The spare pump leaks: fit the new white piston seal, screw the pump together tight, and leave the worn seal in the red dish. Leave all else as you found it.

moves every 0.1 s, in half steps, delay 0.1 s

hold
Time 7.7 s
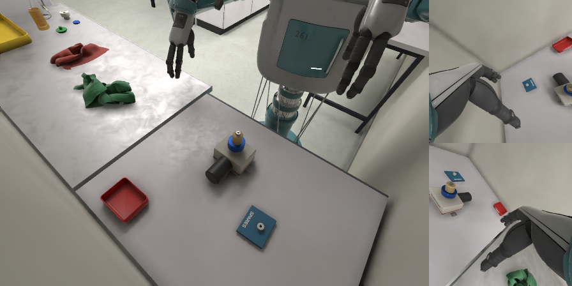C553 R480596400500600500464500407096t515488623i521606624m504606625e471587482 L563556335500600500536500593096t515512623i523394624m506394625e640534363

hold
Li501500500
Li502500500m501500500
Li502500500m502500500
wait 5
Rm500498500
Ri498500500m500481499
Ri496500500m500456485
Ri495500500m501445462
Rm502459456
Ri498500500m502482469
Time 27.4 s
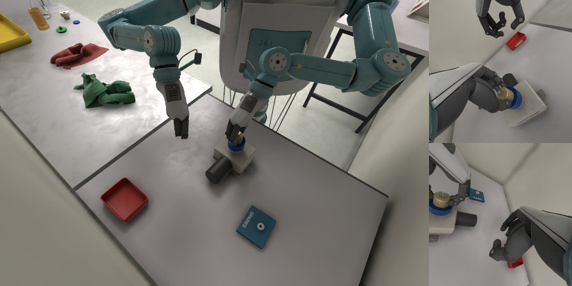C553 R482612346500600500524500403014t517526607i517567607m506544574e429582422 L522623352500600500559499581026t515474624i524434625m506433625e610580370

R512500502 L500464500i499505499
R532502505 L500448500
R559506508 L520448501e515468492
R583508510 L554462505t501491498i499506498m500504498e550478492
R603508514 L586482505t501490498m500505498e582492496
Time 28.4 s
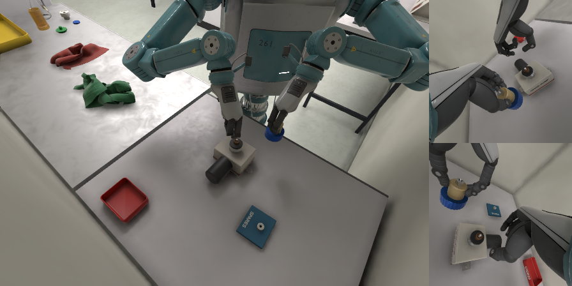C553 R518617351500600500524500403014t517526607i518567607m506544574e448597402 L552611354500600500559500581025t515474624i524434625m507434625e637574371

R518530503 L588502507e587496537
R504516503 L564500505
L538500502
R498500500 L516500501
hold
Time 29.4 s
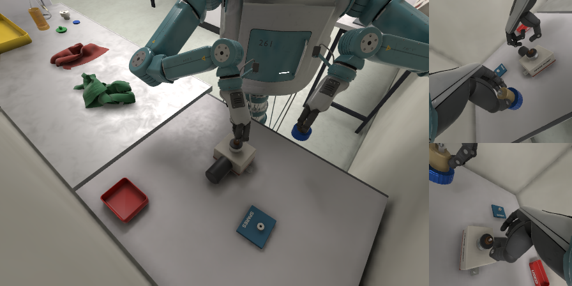C553 R521622352500600500525500403014t517526607i518567607m506544574e452601401 L570611356500600500559500581025t515474624i524434626m507434625e657574380

R498550500
R498544500
R500536500
R502528500
R500516500
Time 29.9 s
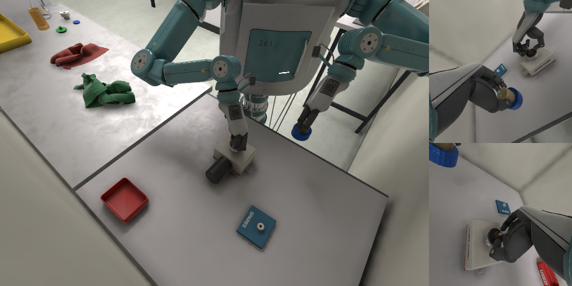C553 R521633352500600500525500403014t517526607i518567607m506544574e451605405 L570611356500600500559499581025t515474624i524434626m507434625e657574380

hold
Ri500500501
Rt501503500i500498501
Rt501505500i500496501
Ri500495500
Ri500495500
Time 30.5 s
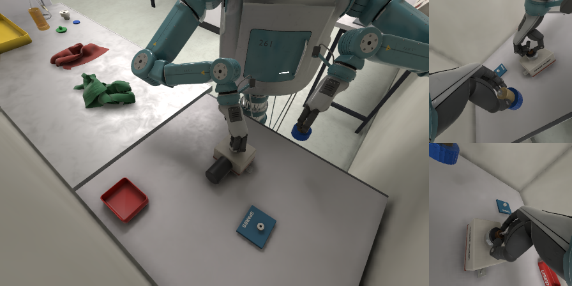C553 R521634351500600499525499403009t518530606i518565608m506544574e451605406 L570611356500600500559500581025t515474624i524434626m507434625e657574380

Rt500499500i501495500
Rt499497500i500498500
Rt500500499i500499499m500500499
Rt500504498i500497498m500500497
Rt501506497i501495497
Rm500500497
Rt501505498i501493498m500500497
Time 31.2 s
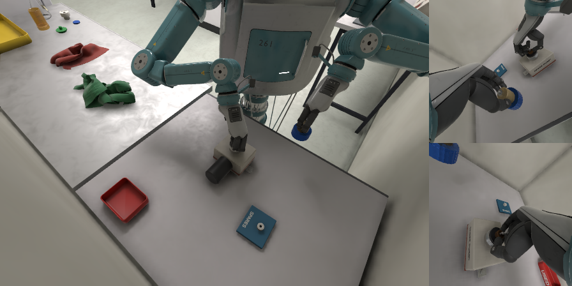C553 R521634351500600500525500403006t518532605i518561606m506544572e451605406 L570611356500600500559499581025t515474624i524434626m507434625e657574380

Rm500500497
Rm500500497
Rm500500497
Rt501509496i502489495m500500497
R502500500t501514493i503484492m500500497
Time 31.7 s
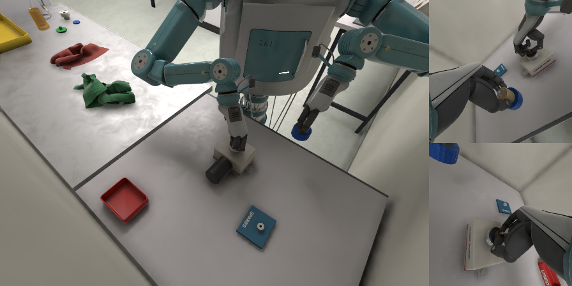C553 R521634351500600500525500403005t518532606i518561607m506544567e451605406 L570611356500600500559500581025t515474624i524434626m507434625e657574380

R502492500i503484491m500500497
R502480500t501516492i503483491m500501498
R502476500i502483489m500501498
hold
hold
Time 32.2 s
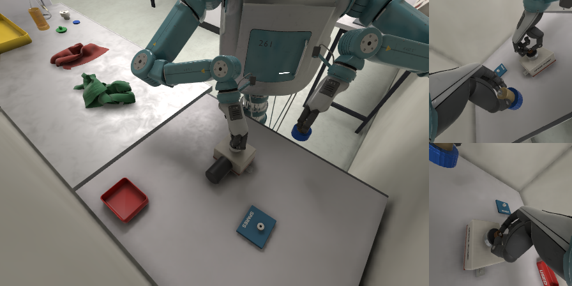C553 R521632352500600500525500403005t518533607i518560609m506545563e451605405 L570612355500600500559499581025t515474624i524434626m507434625e657574380

hold
R500496500t502512493i503487492
R500500500t500504498i501495498
Rt500499500i500501500
hold
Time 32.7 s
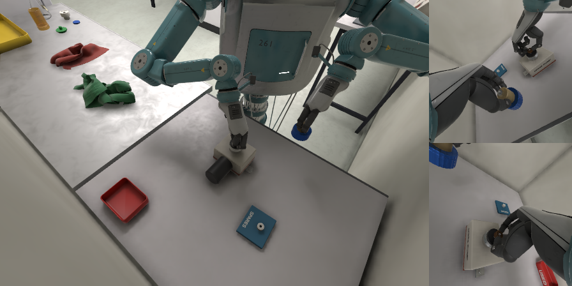C553 R521632351500600500525500403005t518532607i519560609m506545563e451604405 L570611356500600500559500581025t515474624i524434626m507434625e657574380

R502502500t499498500i499502499
R500504500t499497501i499502500
R500506500t499496500i499503500
R500506502 Lt502489498m500504499
Rt501500499i500502499m500499505
R500502500t501501499m500498507
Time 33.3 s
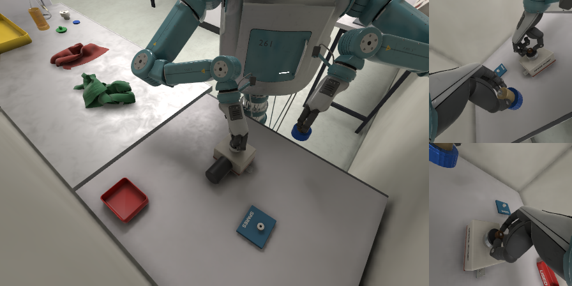C553 R521632351500600500524500403012t517527607i517564609m506545563e451605406 L570612356500600500559499581025t515474624i524434626m507434625e657574380

R500502500t501504499i501496499m500499511
Rt500505500i501495500
Rt500505500i501495500m500501504
Rt500502500i501495500
Rt500500499i500498499
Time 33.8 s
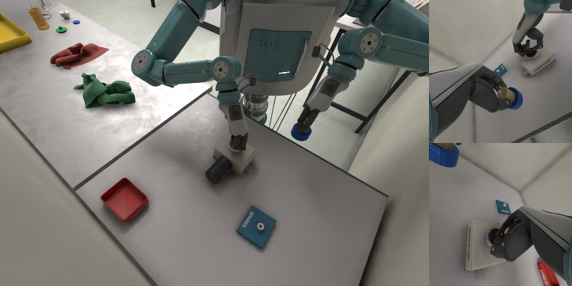C553 R521633352500600500525500403006t518532607i518561608m506543574e451605406 L570611356500600500559500581025t516474624i524434626m507433625e657574380

Rt500503497i500496497m500500497
Rt501506497i501494496
Rm500500497
Rt501506498i501493497m500500497
Rm500500497
Rm500500497
Ri501493497m500500497
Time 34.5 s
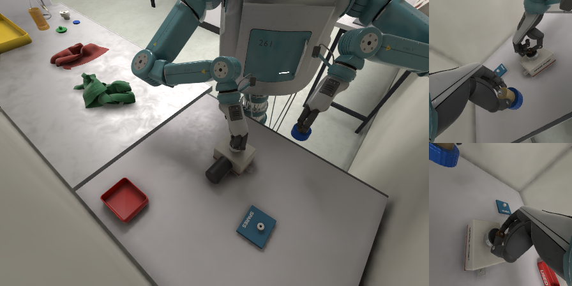C553 R521633352500600500525500403004t518532606i518560608m506544569e451605406 L570611356500600500559499581025t516474624i524434626m507433625e657574380

Rt501509496i502490496m500500497
R500498500t501510495i502489495m500500497
R500488500m500500497
R500474500i502489494m500501498
R500462500
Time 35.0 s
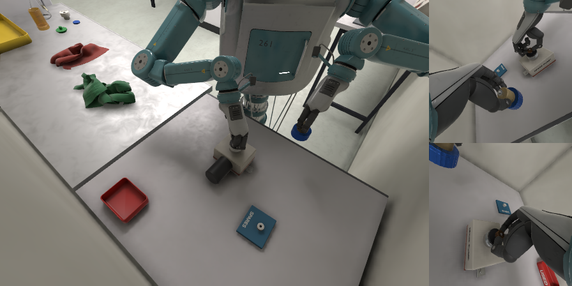C553 R521632352500600500525500403004t518533606i518560609m506544564e452605405 L570612355500600500559499581025t516474624i524434626m507433625e657574380

R500456500
R500462502
R500484500
R500500500
hold
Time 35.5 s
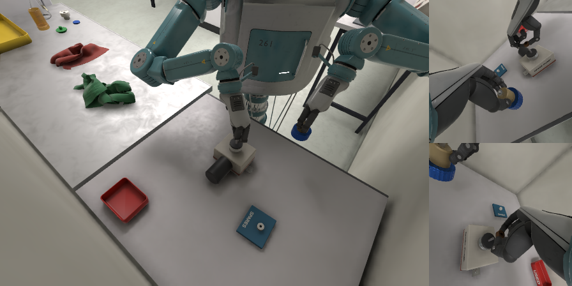C553 R521624352500600500525500403004t518533606i518559608m506545563e452602402 L570612355500600500559499581025t516474624i524434626m507433625e657574380

hold
R487494492
R468488484t501507497i502491496m500500499
R442494472t500506497i501493496e458470521
R421506462t500505498i501493497
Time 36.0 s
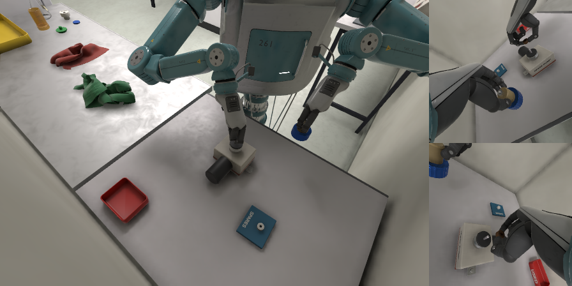C553 R517623349500600500525500403004t518533606i518559608m506545563e450601403 L570611356500600500559500581025t516474624i524434626m507433625e657574380

R406512454t500504498i501494497
R403516451
R403516451i501494497
R403514453t500503499
R403514453
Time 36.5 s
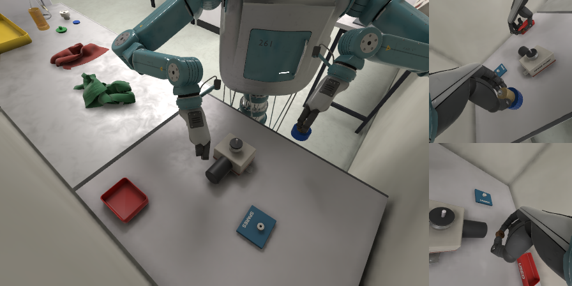C553 R493627337500600500525500403005t518533606i518560608m506545563e438593412 L570611356500600500559500581025t516474624i524434626m507433625e657574380

R403516451i501495497
R403516451m500500501
R403514451
R401514453
R403514451
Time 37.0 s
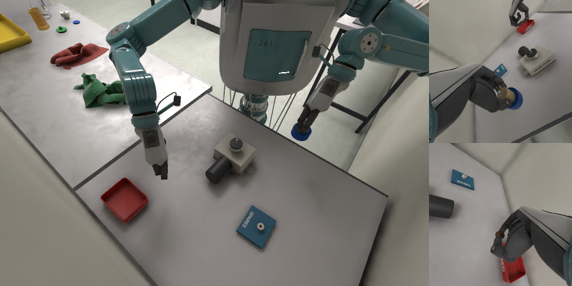C553 R467630324500600500525500403005t518532607i518560608m506545563e435589415 L570611356500600500559500581025t516474624i524434626m507433625e657574380

R405518451
R406526454
R418542460 Lt500490497i499507498
R434554469
R461552481
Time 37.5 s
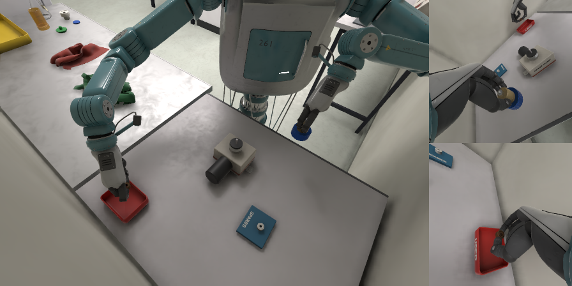C553 R444638313501600500525500403005t518532607i518560608m506545563e439589408 L570611356500600500559500581025t515474624i524434626m507433625e657574380

R483542493
R496524497
hold
hold
hold
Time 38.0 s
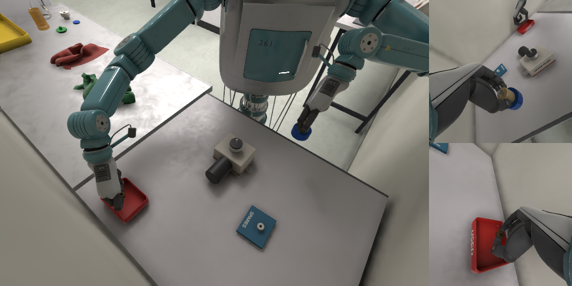C553 R441645311500600500525500403005t518532607i518560608m506545563e443592404 L570611356500600500559500581025t515474624i524434625m507433625e657574380

hold
R499512506t500509495i502490495m500500502
R498526510t501517490i503484490
R499536508t502523486i505479486m500500501
R500538502m500500499
R502536500i503479486m500500498
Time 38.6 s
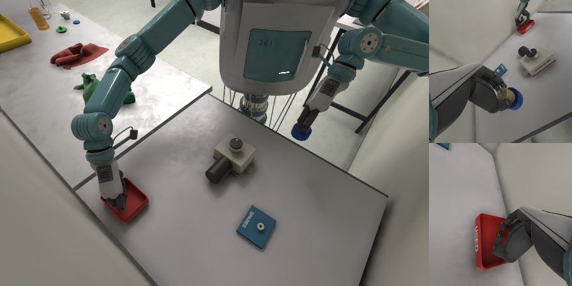C553 R440650312500600500524500403003t517533605i519559608m506545565e443593405 L570611356500600500559500581025t515474624i524434625m507433625e657574380

R502528500t502517492i503483490m500500499 Lt502489498
R500516500t501506497i501494497
Rt500499500i499500500m500500501
Rt500498500i499501500
Rt500498500i500501500m500500501
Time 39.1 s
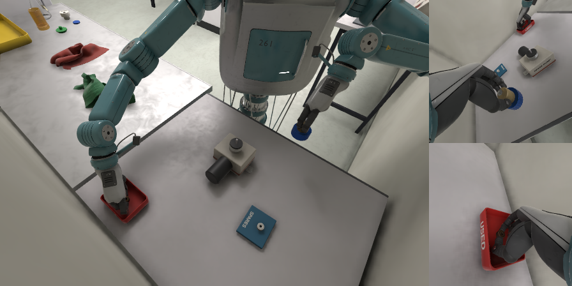C553 R441655312500600499524499403004t517533606i518560608m506545564e445595404 L570611356500600500559500581025t515474624i524434625m507434625e657574380

Rt500498500i501502500
Rt500495499i500506500m500500502
Rt500494500i499507500m500499505
Rt500496500i498506500m500499507
Rt500500501i498505501
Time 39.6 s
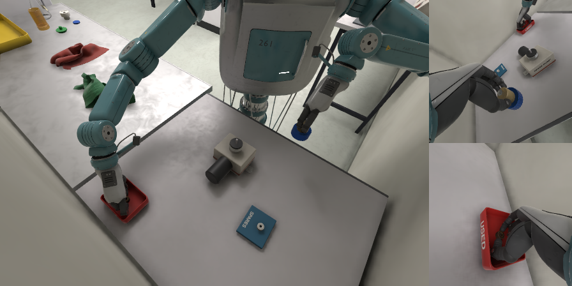C553 R440656312500600500524500403013t517527606i518565607m506544567e445595404 L570611356500600500559500581025t515474624i524434625m507434625e657574380

Rt501500500i499502500m500500505
Rt500503499i500497499m500500502
Rt501506498i501492498m500500498
Rt501509497i502490497
Rt501507498i501493498m500500497
